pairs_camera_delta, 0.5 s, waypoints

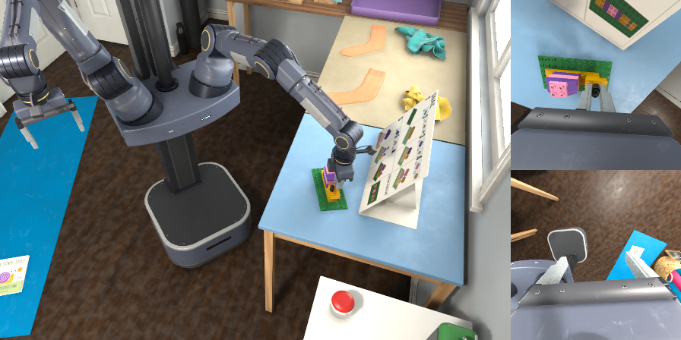R -522 -94 1033, 3 65 76, -86 40 -32, 110. L 278 44 1311, 3 65 76, 7 75 -65, 14. Base. Camera 1886, -3 -66 -75

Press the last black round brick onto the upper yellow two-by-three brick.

R: position x=+0 y=+0 z=+0 rotation rx=-0.1 ry=+0.0 rz=+0.0 | L: position x=-2 y=+8 z=+9 rotation rx=-0.3 ry=+0.1 rz=+0.2 grip=-14 | base forward=+0 left=+0 turn_left=+0.0
